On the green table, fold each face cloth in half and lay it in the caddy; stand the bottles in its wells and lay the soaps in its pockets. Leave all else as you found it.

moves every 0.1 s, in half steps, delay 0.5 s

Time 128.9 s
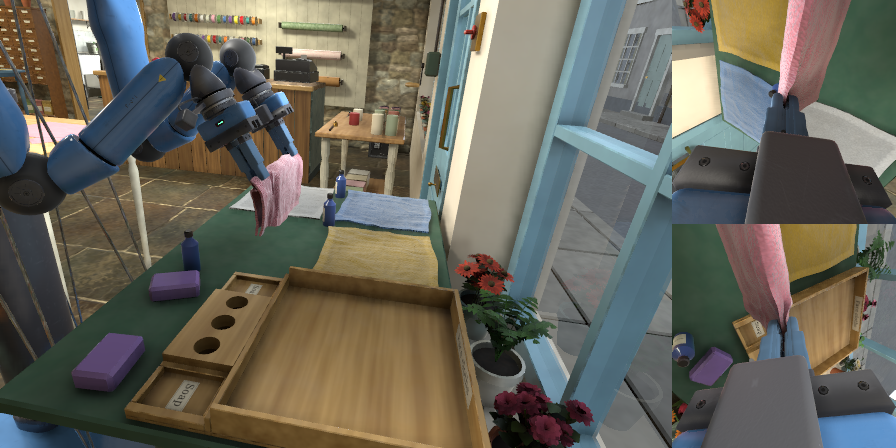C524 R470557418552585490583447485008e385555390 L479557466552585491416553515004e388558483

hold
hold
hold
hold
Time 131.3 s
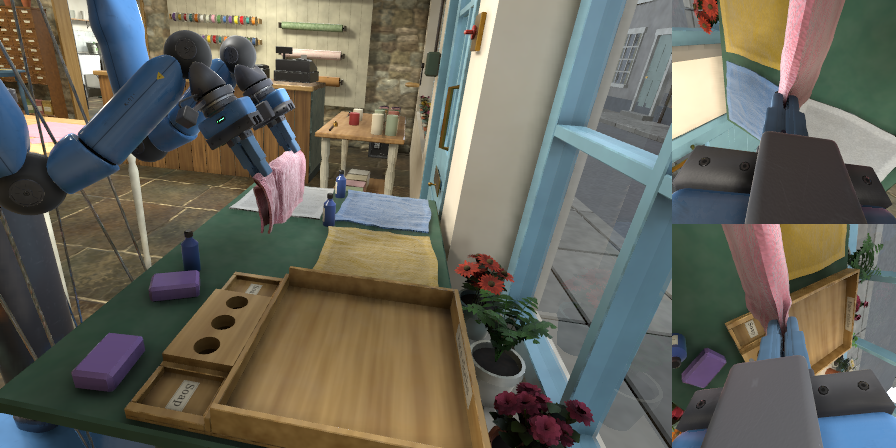C524 R471555418554584491582445485008e385555390 L480555465553584490417554515004e389558482

R502498495 L502500495
R507500486 L507500486
R515500471 L515500471
R521502457 L521502459
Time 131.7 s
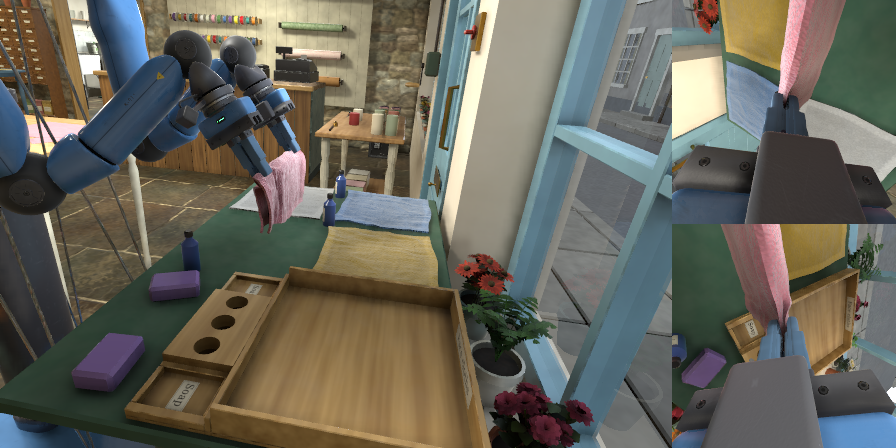C524 R471555418554584491582445485008e385555390 L480555465553584490417554515004e389558482

R529502444 L529502444
R533502434 L534502435499498498500
R536502427 L537502429
R538502427 L536502427
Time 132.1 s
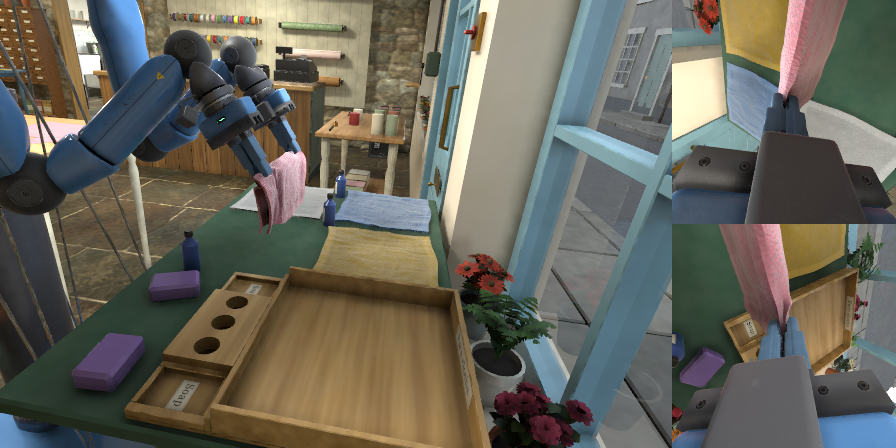C524 R472555416554584491582445485008e386555389 L481555463553584490417554515004e391557482

R538502427 L536502427
R538502427 L538502427
R537504425 L538500427
R538502427 L536502427
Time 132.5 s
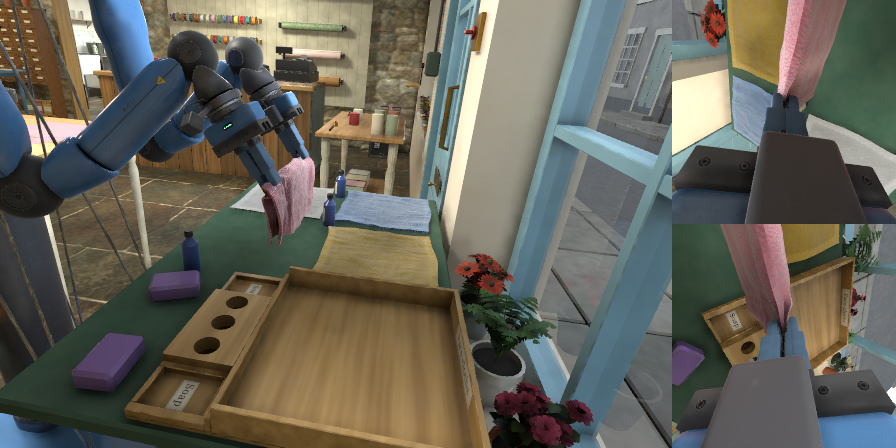C524 R478556405554584491582445485008e387555386 L487556453553584490417554515004e396556478

R538502427 L536502427
R538502427 L536502427
R537502425 L538502427
R537502425 L536502427
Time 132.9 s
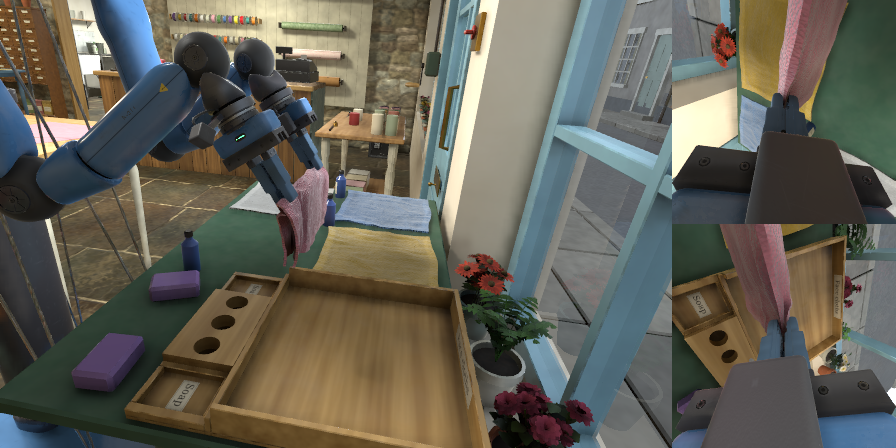C524 R487556389554584491583446485008e392554382 L495556437554584491417555514004e405553471

R536502427500498500500 L536502427500500500500
R536500427 L537502429
R537502425 L539500428
R538502427 L537502429499498498500
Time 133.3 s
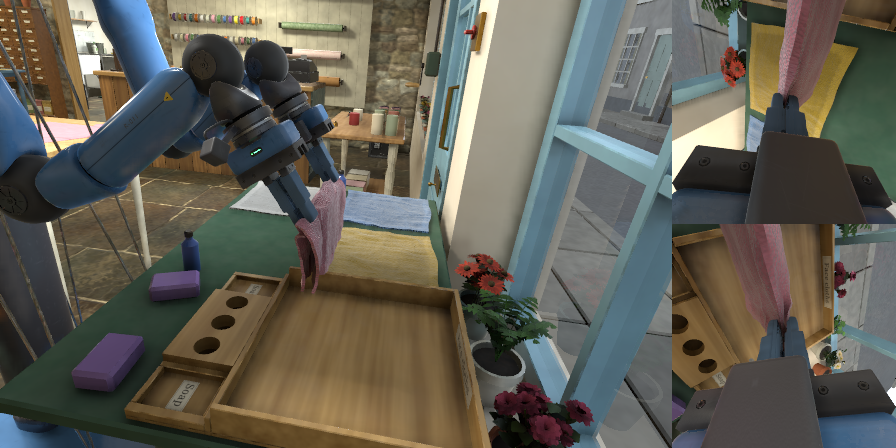C524 R496557372554584491583446485008e397552377 L504557420554584490417555514004e414549463

R536502427 L537502429
R534500431 L535502433
R529500440 L531500443
R524500453 L523500456
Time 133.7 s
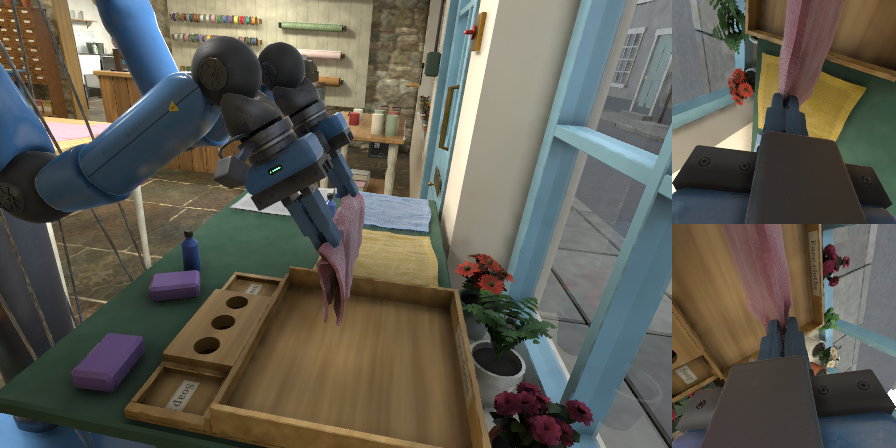C524 R506558354554584492583446486008e406547370 L514558402553584491417554514004e424539450

R516500468 L515500471
R508498483 L510500484
R504496494
hold
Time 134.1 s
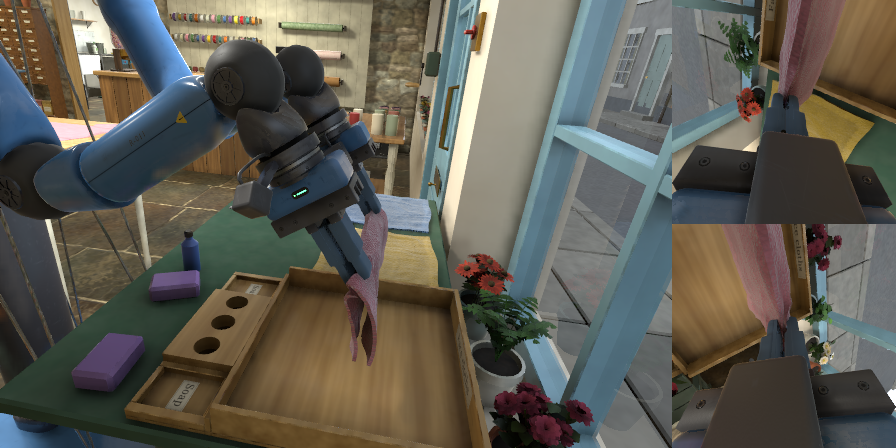C524 R513559340554584492583446486008e412544364 L521558389554584491417554513004e430531443

L501500502
hold
hold
hold
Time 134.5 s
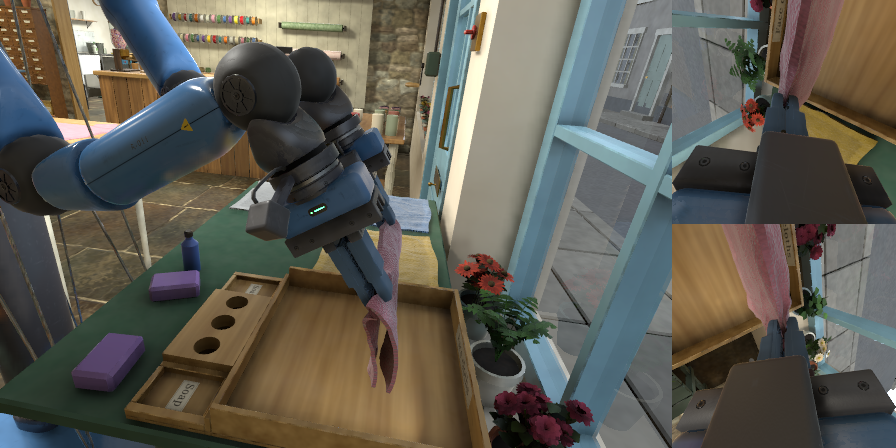C524 R517559333554584492583446486008e416540360 L525559381554584491417555513004e434524438

hold
hold
hold
hold
